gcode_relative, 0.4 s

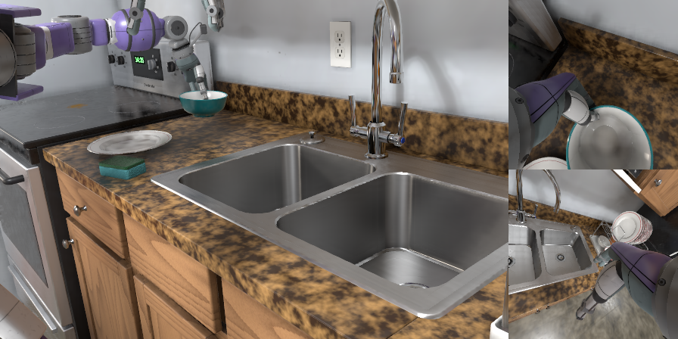R 488 -77 1230, 0 0 -100, 100 0 0, 96, tips 15 -12 123, 21 106 124, 4 106 125, -13 107 122. L 337 710 976, 33 -44 -83, 5 -88 48, 0, tips 13 -38 124, 17 -51 126, 4 -51 124, -12 -48 121. Camera 687 -782 1261, -14 94 -32, 99 12 -7

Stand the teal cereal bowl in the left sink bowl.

T2 G91 G1 X5.1 Y-7.0 Z0.5 A0.0 B0.0 C0.0 S0.3
T2 M100 (index) -0.1 1.3 -0.5
